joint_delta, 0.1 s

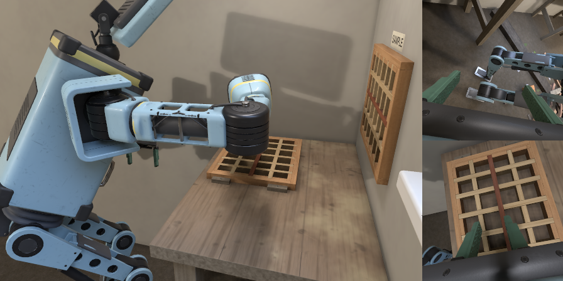R joints 123 53 -87 114 -97 65 19, 550 -176 908, 36 34 -87, 69 -72 0, 40. L joints 18 36 -11 138 -105 93 -30, 247 146 729, -21 -67 -71, -91 -12 39, 110. Torso joints 334. Camera -56 -1015 1300, 43 82 -38, 88 -48 -2

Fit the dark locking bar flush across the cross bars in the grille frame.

done
